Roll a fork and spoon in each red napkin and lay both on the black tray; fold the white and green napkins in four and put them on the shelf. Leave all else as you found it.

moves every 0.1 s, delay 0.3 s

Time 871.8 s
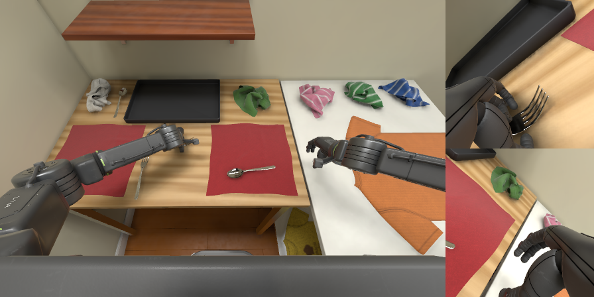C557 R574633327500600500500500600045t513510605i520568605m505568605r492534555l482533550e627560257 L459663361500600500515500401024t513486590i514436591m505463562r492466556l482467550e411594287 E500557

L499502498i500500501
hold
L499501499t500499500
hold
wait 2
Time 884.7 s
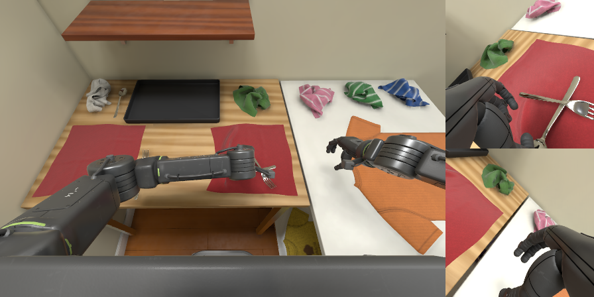C557 R585625321500600500500500600045t513510605i520568605m505568605r492534555l482533550e630552243 L517645328505600499480500402023t514485591i514436592m505464562r491466555l482467549e434599294 E500557

L434493507500502502500e444479485
L437494507501502502500
L442494507501502502500
L448495506501502502500
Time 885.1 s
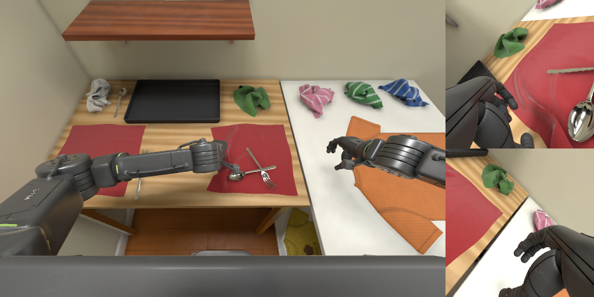C557 R586625322500600500500500600045t513510605i520568605m505568605r492534555l482533550e630552243 L494643331503600499477500403023t514485591i514436592m505464562r491466555l482467549e413593290 E500557

L457496505500502502500
L467497503
L480498502
hold
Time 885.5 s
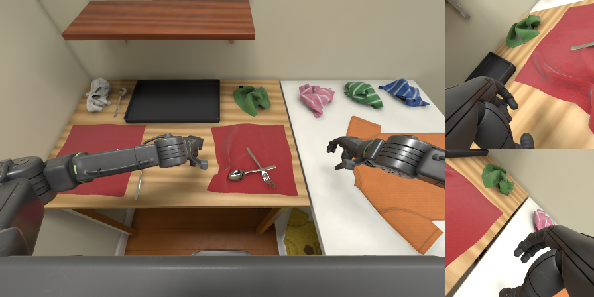C557 R586625322500600500500500600045t513510605i520568605m505568605r492534555l482533550e630552243 L476641333500600500474500403023t514485591i514436592m505464562r491466555l482467549e399586283 E500557

hold
hold
hold
hold
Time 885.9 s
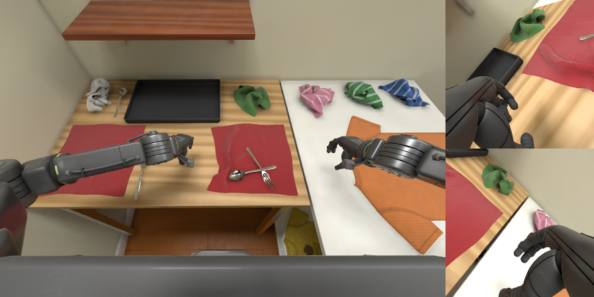C557 R586625322500600500500500600045t513510605i520568605m505568605r492534555l482533550e630552243 L471640334500600500474500403023t514485591i514436592m505464562r491466555l482467549e396584281 E500557

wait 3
Lt500501500i500499501m500500501
Lt500504506i499494508m499499510r500500503l500501501
Lt500513512i501485513m499490528r500499522l502503511
Lt502521512i502480511m498465540r498478543l500493532
Lt500520507i504485505m499454533r497452542l495465540
Lt499512501m499461515r497450525l493447526
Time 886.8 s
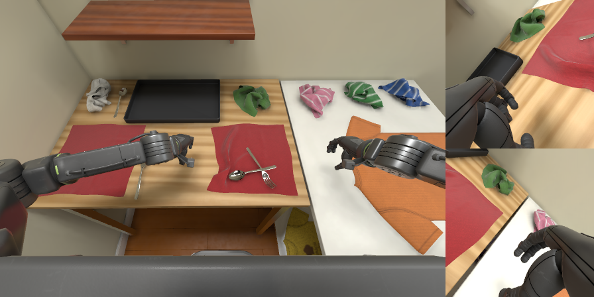C557 R586625322500600500500500600045t513510605i520568605m505568605r492534555l482533550e630552243 L471640334500600500474500403025t514486592i513434594m505464564r492466556l482467550e396584281 E500557

Lt498506499i502497499m500478501r501469506l495455506
Lm500488499r501486499
Lr501491498l500490495
hold
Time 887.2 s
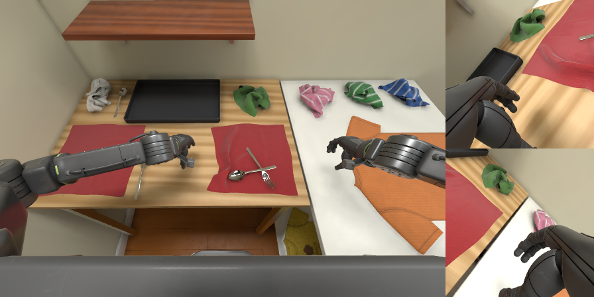C557 R586625322500600500500500600045t513510605i520568605m505568605r492534555l482533550e630552243 L471640334500600500474500403078t514508604i517413605m503422606r489427604l478438592e396584281 E500557

L506502500500498500500t500495501i500504500m500508500r500505499l500505502
L518507501500493500500t500490501i500509500m500512500r500512500l500507504
L532512503500488500500t500495502i500501500m500502500r500504500l500502501e534521518
L544517504500484500500t500499500i501495499m500499500e548527522
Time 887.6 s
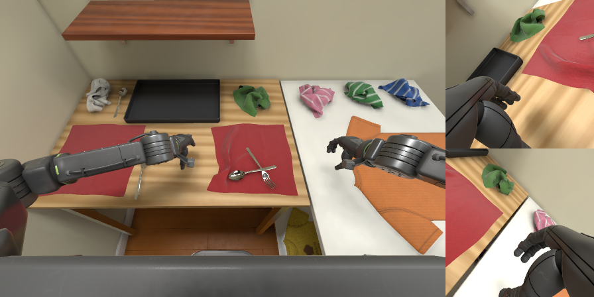C557 R586625322500600500500500600045t513510605i520568605m505568605r492534555l482533550e630552243 L471640334500600500474500403081t513510603i517415605m503410605r490410602l477413586e396584281 E500557

L548519504501483500500t500508499i501489498m500491500r500491500l500493496e554527520
L546521503501485500500r500493500
L538522502501490500500r500495500l500496498
L528524500
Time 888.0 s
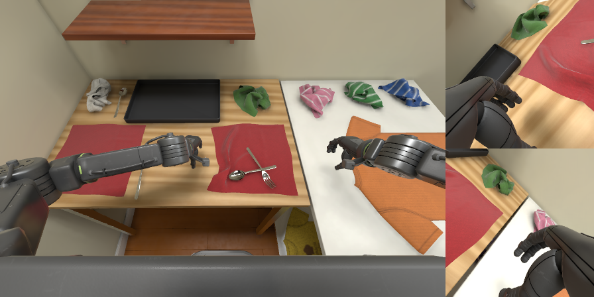C557 R586625322500600500500500600045t513510605i520568605m505568605r492534555l482533550e630552243 L482645336500600499488499401076t513504605i517416606m503416605r490416602l476417588e410593288 E500557

L519523499
L513522499
L508516499
L505509499
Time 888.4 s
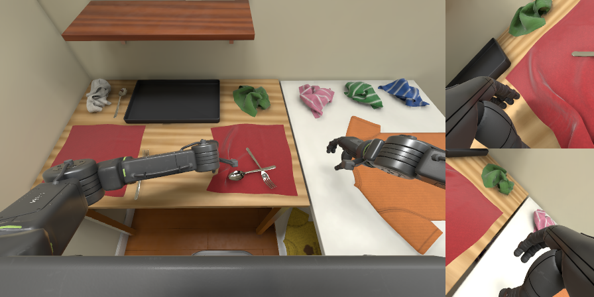C557 R586625322500600500500500600045t513510605i520568605m505568605r492534555l482533550e630553243 L495653336500600500500500400081t513510603i518411604m503410605r490410602l476412585e423600290 E500557

hold
hold
hold
hold
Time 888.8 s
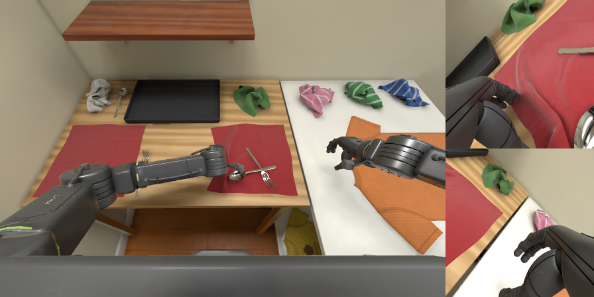C557 R586625322500600500500500600045t513510605i520568605m505568605r492534555l482533550e630553243 L498659337500600500500500400081t513511603i518411604m503410605r490410602l476412586e426602289 E500557

hold
L498499499
hold
hold
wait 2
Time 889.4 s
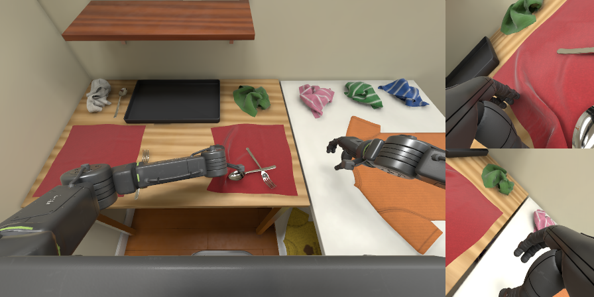C557 R586625322500600500500500600045t513510605i520568605m505568605r492534555l482533550e630553243 L498659336500600500500500400081t513511603i518411604m503410605r490410602l476412586e426602289 E500557

L499502500
L499504500
L499506499
L499507499
L499507499
L499499499
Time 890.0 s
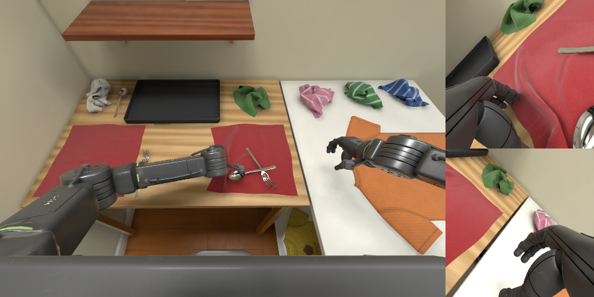C557 R586625322500600500500500600045t513510605i520568605m505568605r492534555l482533550e630553243 L498660337500600500500500400081t513511603i518411604m503410605r490410602l476412586e426602289 E500557

hold
hold
hold
hold
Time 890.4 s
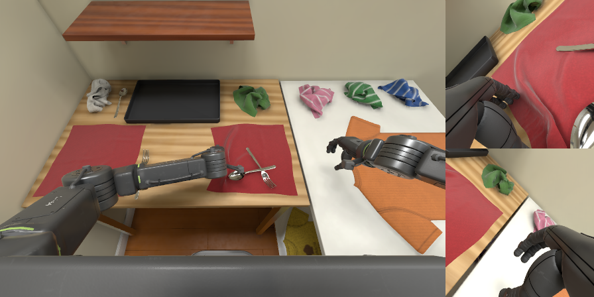C557 R586625322500600500500500600045t513510605i520568605m505568605r492534555l482533550e630553244 L498660337500600501500501400081t513511603i518411604m503409605r490410602l476412586e427602289 E500557

hold
Lm500501500
L499501499
L499502499
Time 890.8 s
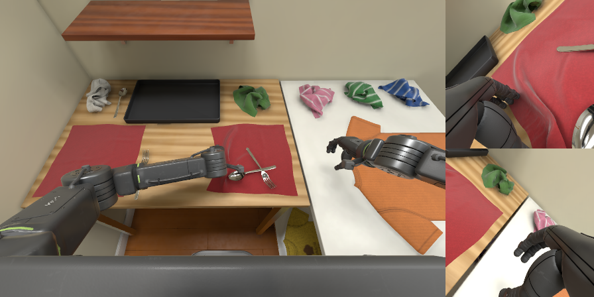C557 R586625322500600500500500600045t513510605i520568605m505568605r492534555l482533550e630553243 L498660337500600500500500400081t513511603i518411604m503410605r490410602l476412586e427602288 E500557

L499503499
L498503499
L496502499
L494501499
L491501499
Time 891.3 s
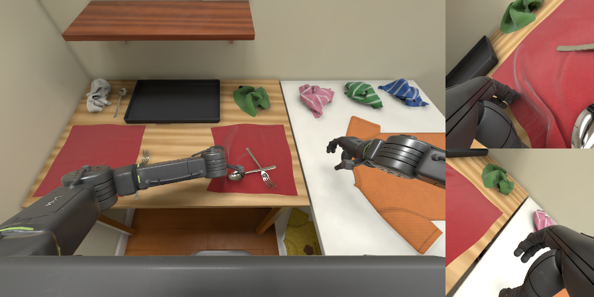C557 R586625322500600500500500600045t513510605i520568605m505568605r492534555l482533550e630553244 L498660337500600501499501400081t513511603i518411604m503410605r490410602l476412586e427602288 E500557

L488501499
L484501499
L481501499
L480501499m499502501
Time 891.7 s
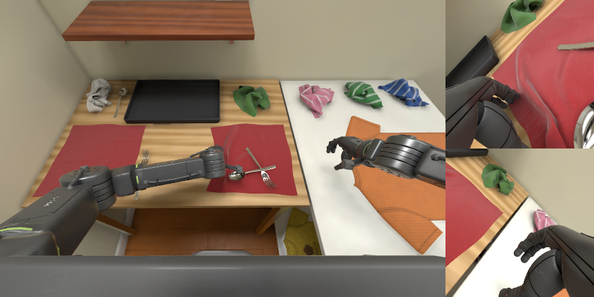C557 R586625322500600500500500600045t513510605i520568605m505568605r492534555l482533550e630553244 L496660337500600501499501400081t513511603i518411604m504409605r490410602l476412586e424602288 E500557

L479501499
L478501499
L477501499
L477501499m499503501
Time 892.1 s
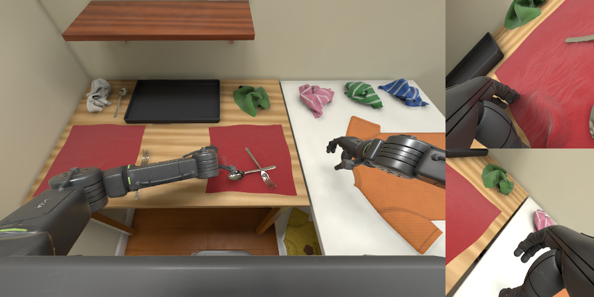C557 R586625322500600500500500600045t513510605i520568605m505568605r492534555l482533550e630553244 L491660337500600501499501400081t513511603i518411604m504409605r490410602l476412586e419601286 E500557

L479502499t499499500
L480502499
L482501499
L485501499m498502501
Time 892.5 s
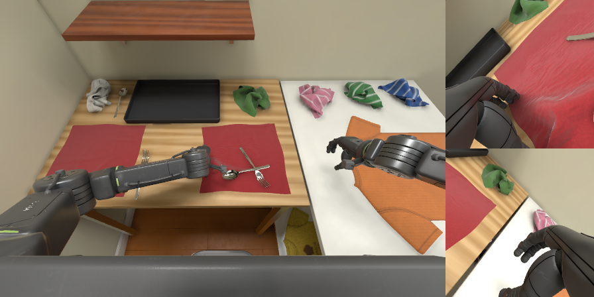C557 R586625322500600500500500600045t513510605i520568605m505568605r492534555l482533550e630553244 L484660337500600501499501400081t513511603i518411604m504410605r490410602l476412586e414600284 E500557

L488502499t500501500
L492502499
hold
hold
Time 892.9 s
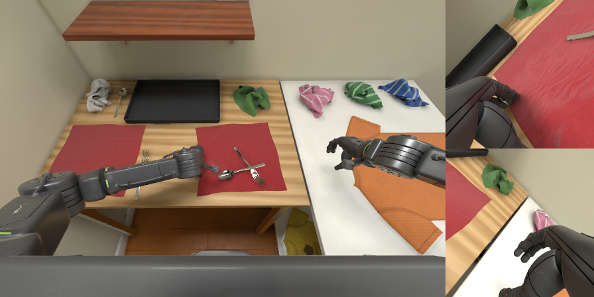C557 R586625322500600500500500600045t513510605i520568605m505568605r492534555l482533550e630553244 L478660337500600501499501400081t512510603i518411604m503410606r490410602l476412586e410599282 E500557

hold
L498491499498502500500t500497501i500502501m500504500r500503500l500502501
L499480499498505500500t500495502m500502500r500506500l500505503
L500472500498509500500t500492502i500504501m500502500
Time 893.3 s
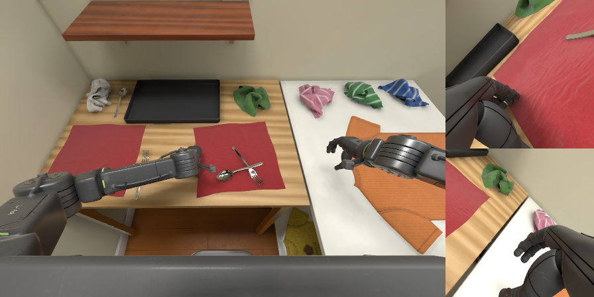C557 R586625322500600500500500600045t513510605i520568605m505568605r492534555l482533550e630553244 L477660337500600501499501400081t512511603i518411604m503410606r490410602l476412586e409598282 E500557

L502473499499512500500i500503501r500505500l500504502
L504481499499514500500t500498500m500501500r500502500l501500500
L508491500500515500500t500497500i500504500m500507500r500505500l500503501
L512497501500516500500i500506500m500510500r500505500l500502501
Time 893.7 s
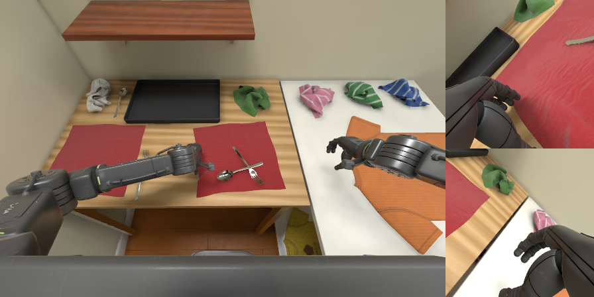C557 R586625322500600500500500600045t513510605i520568605m505568605r492534555l482533550e630553243 L477655337500600500494500400081t512506604i518414605m503413606r490415602l476416588e408596283 E500557

L517500501500517499500t500497500i500509500m500511500r500505500l500504502e504493510
L522499502500519499500t500497499i500504499m500504499r500505500l500506502
L526499502500520499500t500495500i500504500m500505500r500505500l500503501
L529499503500522500500t500492500i500503500m500505500r500505500l500503501
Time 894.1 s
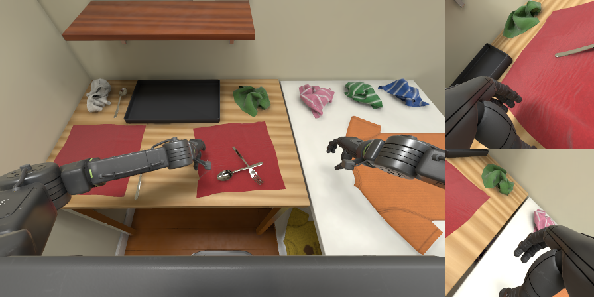C557 R586625322500600500500500600045t513510605i520568605m505568605r492534555l482533550e630553244 L481651337499600499474499403068t513501605i518421606m503421606r490421602l476419589e406592285 E500557

L532499502500522500500i500504500r500505500l500506501
L534499502500522499500t500497500m500505500r500505500l500508501
L534499503500521499500t500497500i500505500m500505500r500505500
L534499503500521499500t500497500m500505500r500505500l500504500
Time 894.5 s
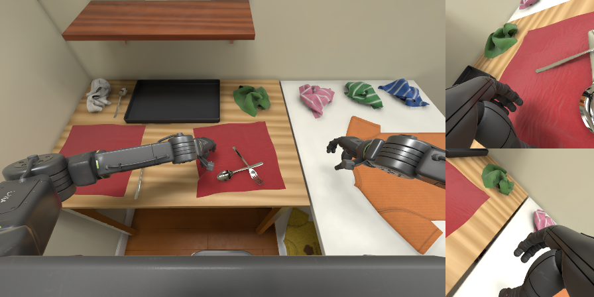C557 R586625322500600500500500600045t513510605i520568605m505568605r492534555l482533550e630552243 L489651338499600499454499411058t513496605i518425606m503427605r490426602l476423591e409590289 E500557

L533499503500520499500t500494500i500504500m500505500r500505500l500504500
L532499503500518499500t500497500i500504500m500505500r500505500l500504500e526490518
L530499503500517499500t500496500i500505500m500505500r500504500l500504500
L527499502500514500500t500496500i500505500
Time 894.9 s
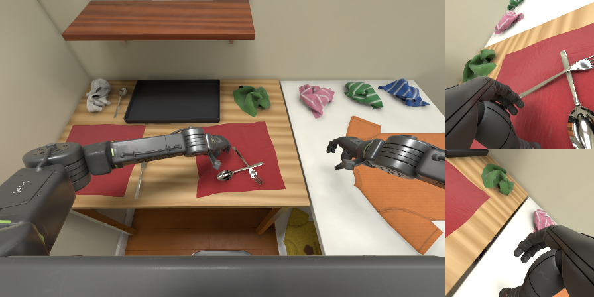C557 R586625322500600500500500600045t513510605i520568605m505568605r492534555l482533550e630552243 L501651339499600499433499426047t513492605i518431606m503433606r490432602l477431592e417589295 E500557

L523499501500512500500t500495500i500505500r500502500
L518499500500509500500t500495500
L513500500501506499500t500496499i500503499m500502499
L509504500t500498500i500501500m500501500
